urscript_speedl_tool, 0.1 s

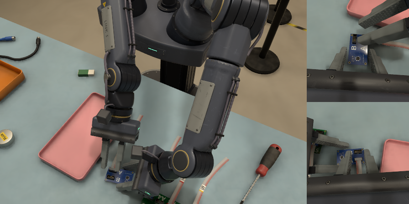R -108 672 319, -15 74 -66, -98 0 22, 25. L -75 703 300, -69 71 16, 22 0 98, 46. Camera 719, 0 79 61, 100 0 0

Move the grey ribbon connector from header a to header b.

speedl(in_tool([0.000, 0.000, 0.000, 0.00, 0.00, 0.00]), a=5) # right
rq_move(195) # right
speedl(in_tool([0.000, 0.000, 0.000, 0.02, 0.03, -0.03]), a=5) # left
rq_move(225) # left
